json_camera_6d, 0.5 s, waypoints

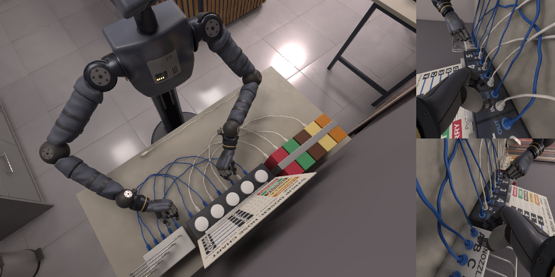R -153 350 931, 43 87 25, 85 -48 20, 13, tips 16 27 125, 15 67 126, 7 44 70, -10 40 63, -21 39 56. L 105 169 999, 48 78 40, 77 -59 23, 13, tips 16 -27 124, 15 -67 125, 6 -44 70, -10 -41 62, -22 -39 56. Base. Camera 1937, -2 -38 -92
{"right": {"position": [-0.153, 0.350, 0.931], "rotation": [-0.295, -0.129, 0.947, 0.853, -0.483, 0.200], "gripper": 0.013, "thumb": [0.016, 0.027, 0.125], "index": [0.015, 0.067, 0.126], "middle": [0.007, 0.044, 0.070], "ring": [-0.010, 0.040, 0.063], "little": [-0.021, 0.039, 0.056]}, "left": {"position": [0.105, 0.169, 0.999], "rotation": [-0.417, -0.199, 0.887, 0.774, -0.589, 0.232], "gripper": 0.013, "thumb": [0.016, -0.027, 0.124], "index": [0.015, -0.067, 0.125], "middle": [0.006, -0.044, 0.070], "ring": [-0.010, -0.041, 0.062], "little": [-0.022, -0.039, 0.056]}, "base": [0.000, 0.000, 0.000]}

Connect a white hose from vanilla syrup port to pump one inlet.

{"right": {"position": [-0.191, 0.272, 0.925], "rotation": [-0.040, 0.088, 0.995, 0.996, -0.072, 0.047], "gripper": 0.013, "thumb": [0.016, 0.027, 0.125], "index": [0.015, 0.067, 0.126], "middle": [0.006, 0.044, 0.074], "ring": [-0.010, 0.040, 0.066], "little": [-0.021, 0.038, 0.058]}, "left": {"position": [0.118, 0.055, 1.007], "rotation": [-0.615, -0.135, 0.777, 0.540, -0.790, 0.291], "gripper": 0.014, "thumb": [0.016, -0.027, 0.124], "index": [0.015, -0.066, 0.125], "middle": [0.006, -0.044, 0.074], "ring": [-0.010, -0.040, 0.066], "little": [-0.021, -0.039, 0.060]}, "base": [0.000, 0.000, 0.000]}
